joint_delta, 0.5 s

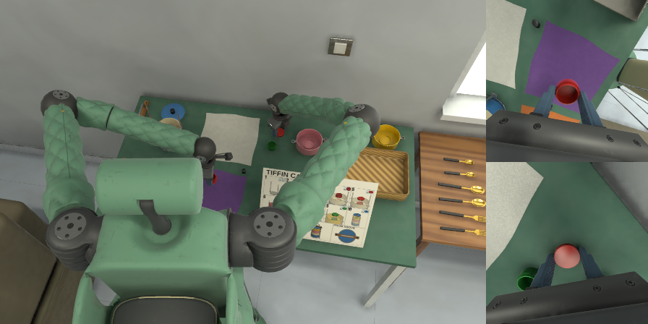R joints 78 37 -118 76 -92 53 -3, 842 -305 14, 0 0 -100, 70 -71 0, 46. L joints 82 26 -114 122 68 -71 9, 521 -20 162, 0 0 -100, -100 4 0, 43. Torso joints 886. Base. Camera -306 -233 1672, 51 5 -86, 2 -100 -5

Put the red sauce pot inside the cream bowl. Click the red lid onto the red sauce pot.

R499500500499500499499495 L556585526473585500429495 T501 B500500500
